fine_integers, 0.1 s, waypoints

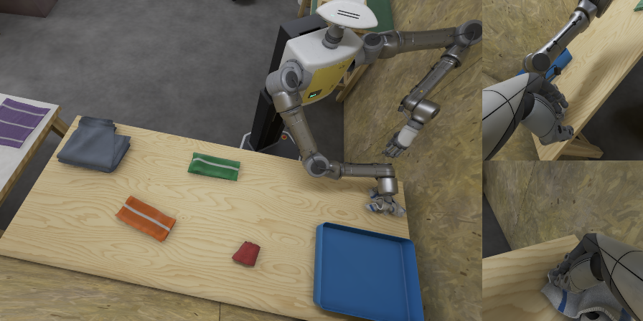R 648 157 27, 0 0 -100, 16 99 0, 0, tips 17 42 135, 26 55 136, 6 56 135, -11 51 131. L 498 217 203, 0 0 -100, -53 85 0, 35, tips 14 -25 134, 25 -76 135, 6 -76 135, -11 -77 131. Base. Camera 574 -748 1150, -34 26 -90, 48 87 8
64822,15729,2698,-2506,-31309,6,0,1708,4215,13500,2582,5477,13594,584,5582,13463,-1143,5113,13101,49846,21719,20295,8658,-30150,11,3503,1438,-2509,13411,2485,-7619,13525,649,-7646,13526,-1147,-7663,13087,0,0,0

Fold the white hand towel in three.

64257,14464,5654,-2391,-31313,-62,0,2377,8842,10732,1738,2711,12070,514,4329,12784,-1141,5160,13171,49833,21706,20321,8717,-30145,-11,3483,1384,-2498,13419,2487,-7614,13527,649,-7641,13530,-1145,-7667,13084,22,28,4
